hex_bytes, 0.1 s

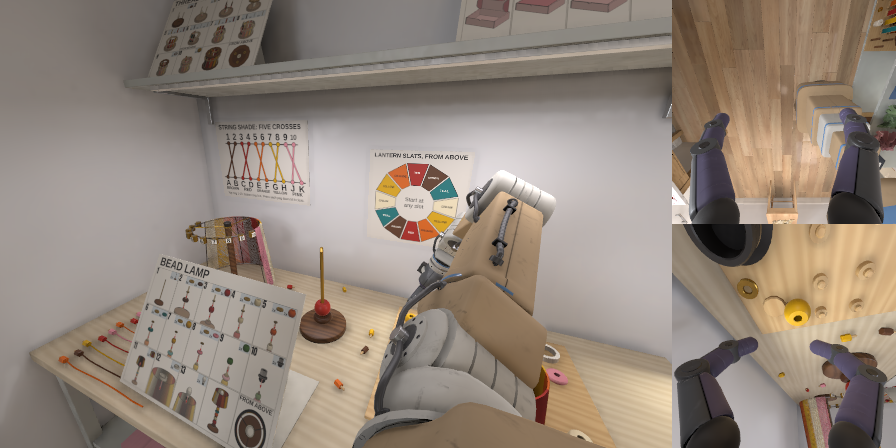R 231 478 670, -30 92 24, -65 -1 -76, 57, tips 0 -37 136, 0 37 136. L -514 296 -284, 0 100 0, 36 0 93, 126, tips 0 75 146, 0 -74 147. Base. Head -69 19. Camera 550, 0 33 95, 100 0 0

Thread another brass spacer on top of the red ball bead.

87776E8457EF8037E08B9800800800800800800802805801800800800000800800800800800800800800800800800
